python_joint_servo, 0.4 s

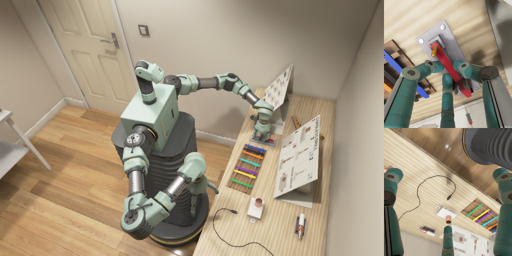R joints 100 67 -82 133 -119 124 114, 343 -302 1067, 0 0 -100, 0 100 0, 142, tips 0 -82 147, 71 41 147, -71 41 147. L joints 71 42 -85 78 -131 95 93, 557 301 831, 0 0 -100, 9 100 0, 16, tips 0 18 148, 13 -8 147, -12 -8 147. Torso joints 394. Base. Camera 560 -822 2101, -26 63 -73, 95 30 -8
right.servo_j([1.737, 1.174, -1.430, 2.320, -2.075, 2.162, 1.992])
right.gripper.move(0.142)
right.move_thumb(0.000, -0.082, 0.147)
right.move_index(0.071, 0.041, 0.147)
right.move_middle(-0.071, 0.041, 0.147)
left.servo_j([1.241, 0.736, -1.485, 1.365, -2.286, 1.655, 1.620])
left.gripper.move(0.016)
left.move_thumb(0.000, 0.018, 0.148)
left.move_index(0.013, -0.008, 0.147)
left.move_middle(-0.012, -0.008, 0.147)
torso.move(0.394)
base.move(0.000, 0.000, 0.000)

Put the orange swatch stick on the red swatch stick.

left.gripper.move(0.028)
left.move_thumb(0.000, 0.023, 0.147)
left.move_index(0.019, -0.012, 0.147)
left.move_middle(-0.019, -0.012, 0.147)
